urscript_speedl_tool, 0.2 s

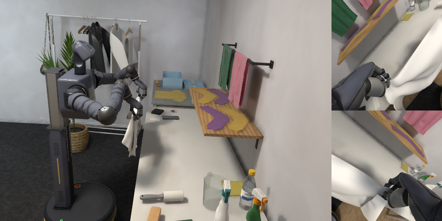R -149 657 1608, -8 100 0, 100 8 -2, 0, tips 17 51 119, 23 63 127, 2 54 124, -13 51 122, -28 53 109. L -152 659 2010, -8 100 2, -97 -8 24, 0, tips 16 -51 120, 23 -61 127, 2 -53 124, -12 -49 121, -28 -51 109. Base. Camera 1042, 2 35 94, 100 -6 0

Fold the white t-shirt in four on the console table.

speedl(in_tool([0.005, 0.172, 0.047, -0.07, 0.00, -0.04]), a=5) # right
rq_move(255) # right
set_thumb([0.000, 0.000, 0.000]) # right
set_index([0.000, 0.000, 0.000]) # right
set_middle([0.000, 0.000, 0.000]) # right
set_ring([0.000, 0.000, 0.000]) # right
set_little([0.000, 0.000, 0.000]) # right
speedl(in_tool([-0.038, -0.166, 0.046, 0.08, 0.04, -0.41]), a=5) # left
rq_move(255) # left
set_thumb([0.000, 0.000, 0.000]) # left
set_index([0.000, 0.000, 0.000]) # left
set_middle([0.000, 0.000, 0.000]) # left
set_ring([0.000, 0.000, 0.000]) # left
set_little([0.000, 0.000, 0.000]) # left
set_base([0.000, 0.000, 0.00])
